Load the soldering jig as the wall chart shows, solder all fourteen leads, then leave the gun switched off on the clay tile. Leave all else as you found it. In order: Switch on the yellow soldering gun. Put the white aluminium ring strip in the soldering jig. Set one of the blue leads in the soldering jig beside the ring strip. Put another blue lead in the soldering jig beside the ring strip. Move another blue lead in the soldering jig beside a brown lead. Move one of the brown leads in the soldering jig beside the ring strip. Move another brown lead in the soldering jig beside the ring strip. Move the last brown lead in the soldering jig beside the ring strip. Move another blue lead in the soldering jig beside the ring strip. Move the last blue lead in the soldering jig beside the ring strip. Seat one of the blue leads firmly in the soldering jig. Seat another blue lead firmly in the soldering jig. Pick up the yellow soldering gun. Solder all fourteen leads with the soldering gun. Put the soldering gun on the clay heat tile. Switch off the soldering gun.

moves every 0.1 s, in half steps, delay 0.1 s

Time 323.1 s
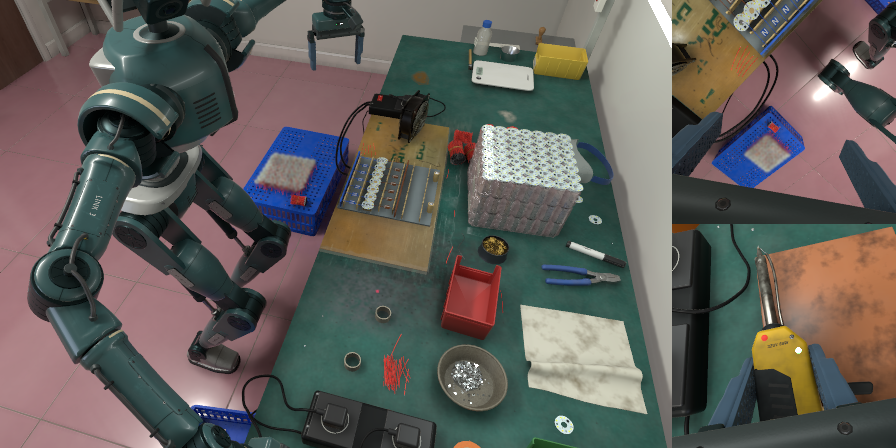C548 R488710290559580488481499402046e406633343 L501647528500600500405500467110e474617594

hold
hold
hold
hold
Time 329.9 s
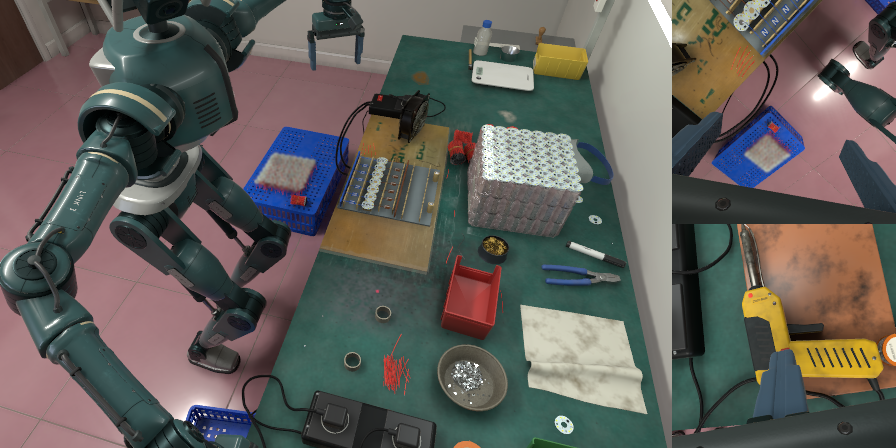C548 R473699289542591492481501402000e399630343 L501647529500600500405500467110e474617594

R487408533498500499540
R481408548498500499540
R478414554500500500540
R482426551502498501540
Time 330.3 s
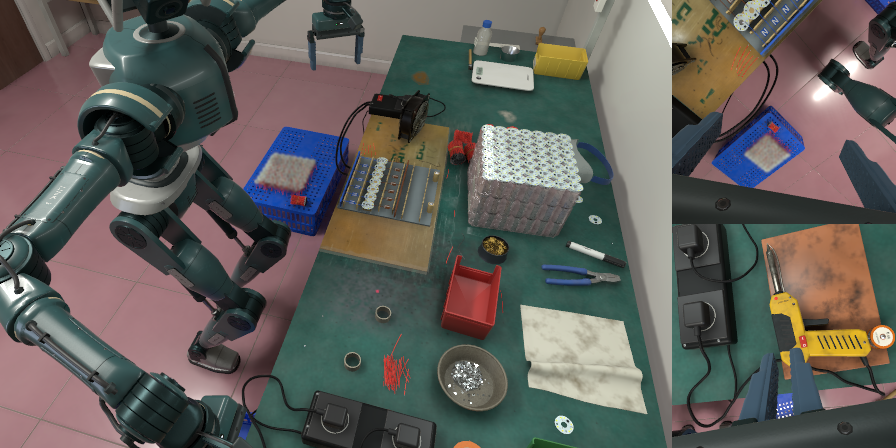C548 R470680297542590491481500402018e388628345 L501647529500600500405500467110e474617594

R485442542502498501540e469504507
R490462530500500500540e481506505
R494476519500500500540e490504503
R499488508502500501540e497500501
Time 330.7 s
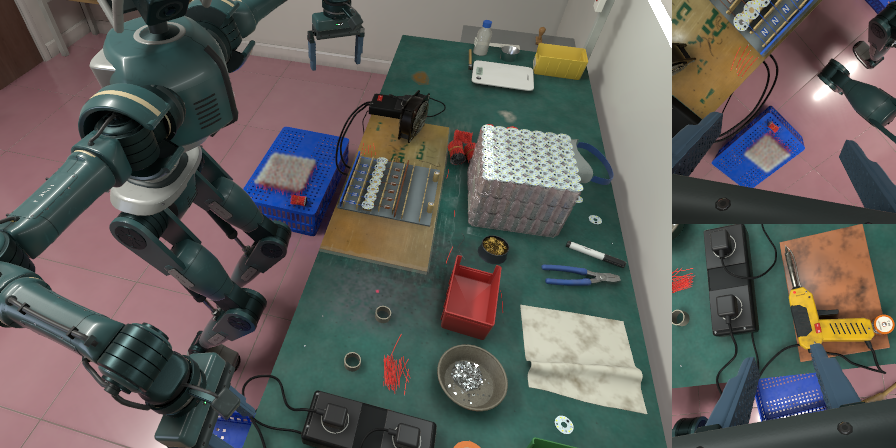C548 R467669305542590492481500402054e380629347 L501647529500600500405500467110e474617594

R499498502502500501540e502500501
R500502500500500500540e500500500
R500502500500500500534e500500500
R500500500e500500500
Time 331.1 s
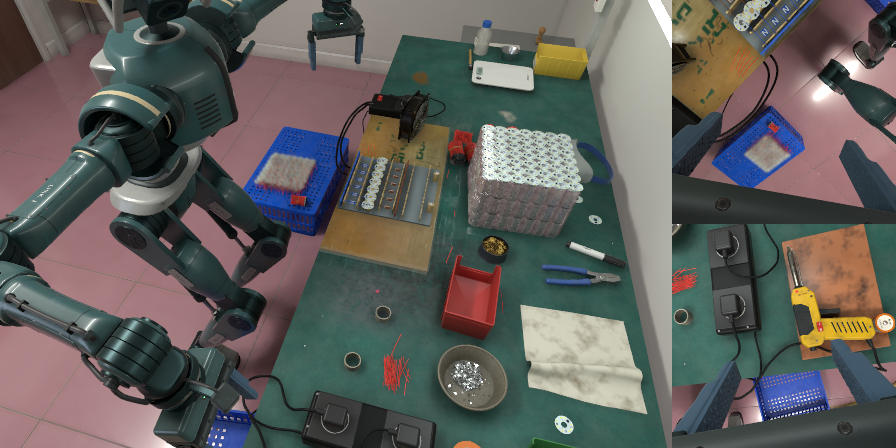C548 R467669305542590492481500402090e380629347 L501647529500600500405500467110e474617594

Re500500500
hold
hold
hold
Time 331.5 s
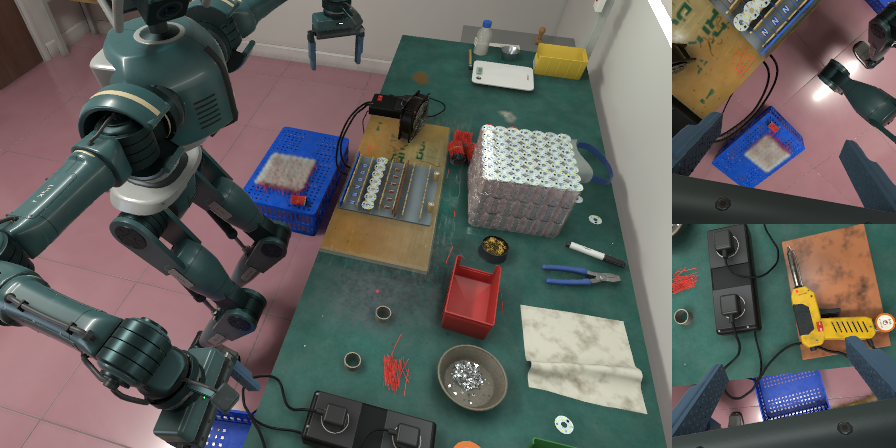C548 R467669305542590492481500402110e380629347 L501647529500600500405500467110e474617594

hold
hold
hold
hold
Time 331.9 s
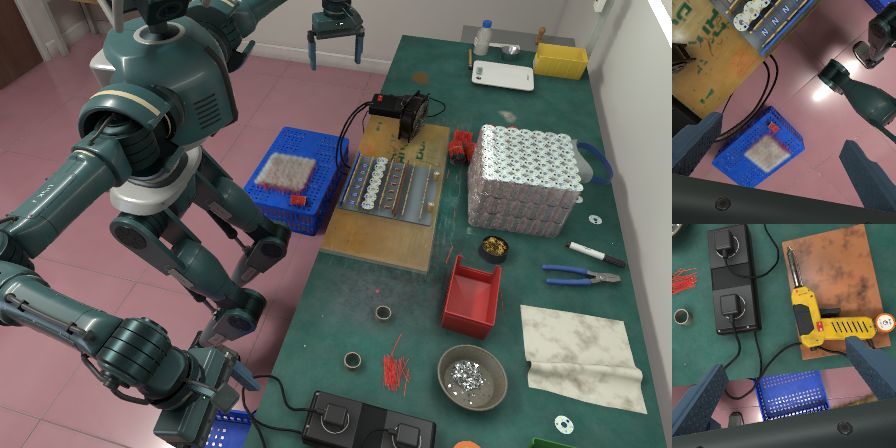C548 R467669305542590492481500402110e380629347 L501647529500600500405500467110e474617594

hold
hold
hold
hold
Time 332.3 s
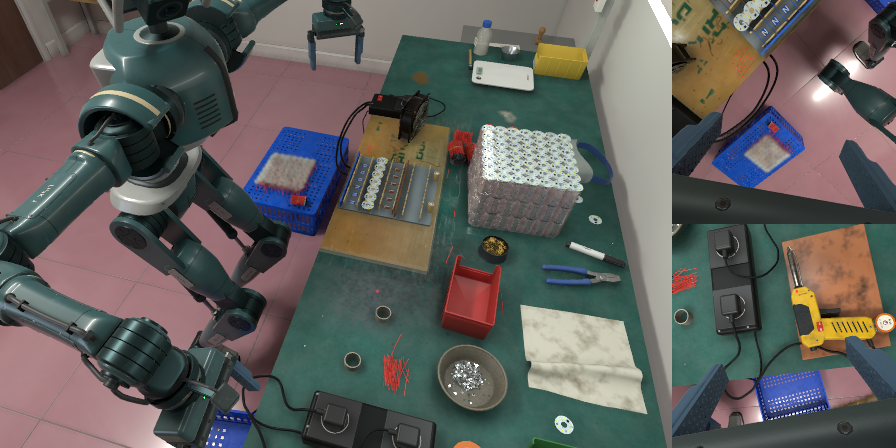C548 R467669305542590492481500402110e380629347 L501647529500600500405500467110e474617594

hold
hold
hold
hold
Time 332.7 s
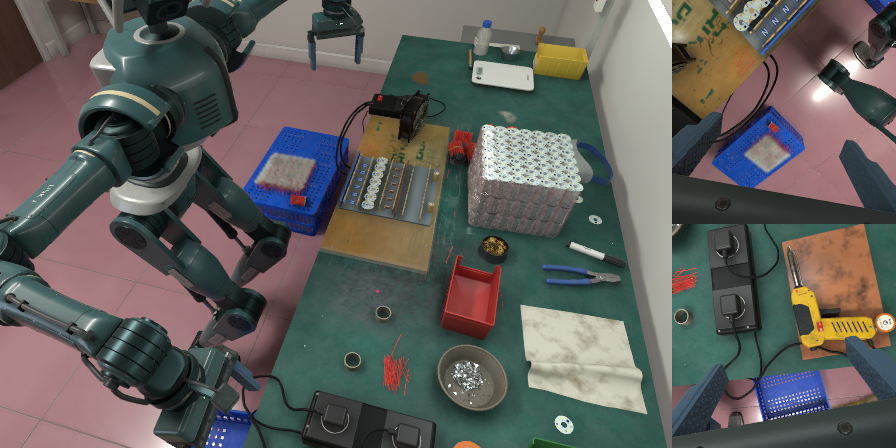C548 R467669305542590492481500402110e380629347 L501647529500600500405500467110e474617594

hold
hold
hold
hold
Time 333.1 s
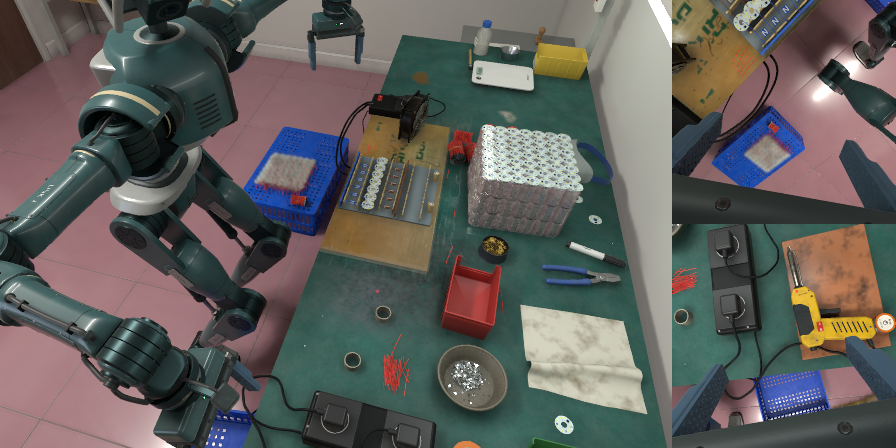C548 R467669305542590492481500402110e380629347 L501647529500600500405500467110e474617594

hold
hold
hold
hold
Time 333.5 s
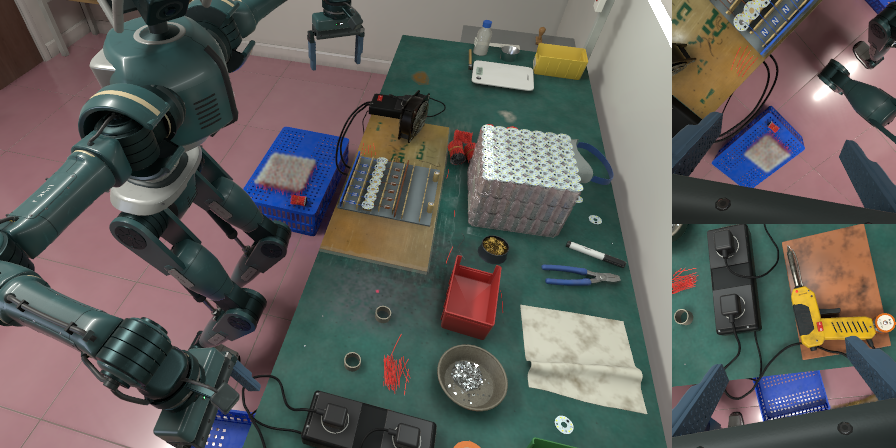C548 R467669305542590492481500402110e380629347 L501647529500600500405500467110e474617594

hold
hold
hold
hold
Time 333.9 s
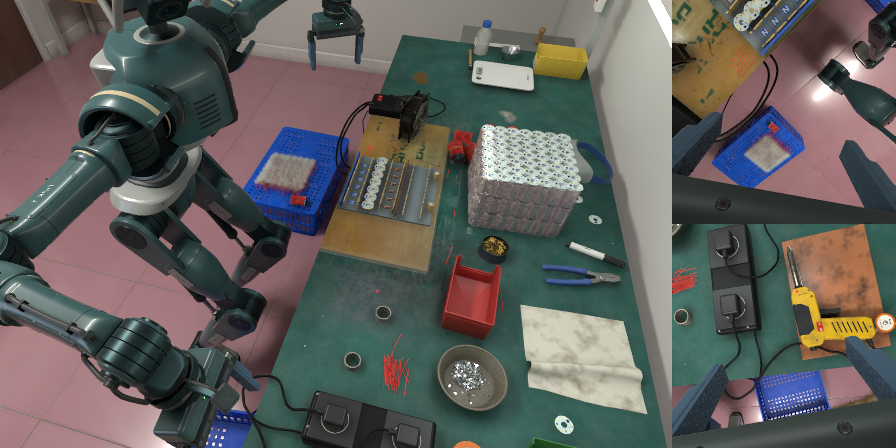C548 R467669305542590492481500402110e380629347 L501647529500600500405500467110e474617594

done
